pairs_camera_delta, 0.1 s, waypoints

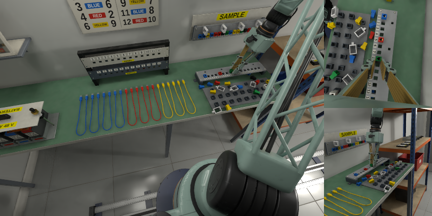R 484 -259 958, -25 58 78, -22 -81 54, 20. Base. Camera 1579, 0 -55 -84

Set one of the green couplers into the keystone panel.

position x=+0 y=+0 z=+0 rotation rx=+0.6 ry=+0.1 rz=+0.0 grip=-8 | base forward=+0 left=+0 turn_left=+0.0
